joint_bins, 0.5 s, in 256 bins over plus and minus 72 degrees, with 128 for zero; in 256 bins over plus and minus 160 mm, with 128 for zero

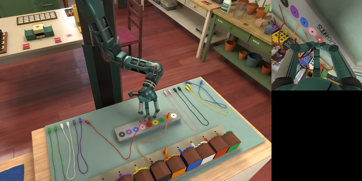R joints -64 14 78 -63 -94 -57, 410 306 926, 55 9 -83, -55 79 -28, 4, tips 0 -13 151, 3 2 150, -13 7 151. Torso joints 812. Base. Camera 1017 253 1708, -72 -1 -70, -2 100 0

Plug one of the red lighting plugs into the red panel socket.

129 130 123 131 128 127 0 128 129 127 127 127 127 129 127 127 128 128 128 128
